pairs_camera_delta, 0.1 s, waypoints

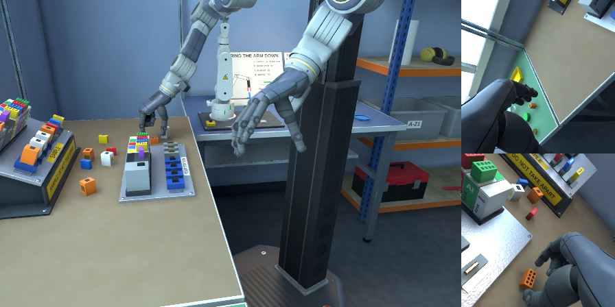R -256 -69 1147, -3 91 41, -91 14 -38, 24, tips 15 20 125, 15 74 125, 6 43 74, -10 40 66, -21 39 60. L 72 -11 626, 5 100 2, 98 -5 19, 96, tips 15 12 123, 21 -106 124, 4 -106 125, -13 -107 122, -28 -104 102. Base. Camera 1244, 3 -91 -40

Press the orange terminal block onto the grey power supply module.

R: position x=-1 y=+13 z=+6 rotation rx=+0.0 ry=-0.1 rz=+0.0 grip=-8 thumb thumb_x=+0 thumb_y=+5 thumb_z=+0 index index_x=+0 index_y=-4 index_z=+0 middle middle_x=+0 middle_y=+0 middle_z=+0 ring ring_x=+0 ring_y=+0 ring_z=+0 little little_x=+0 little_y=+0 little_z=+0 | L: position x=+1 y=+0 z=+0 rotation rx=+0.3 ry=-0.2 rz=+0.0 | base forward=+0 left=+0 turn_left=+0.0
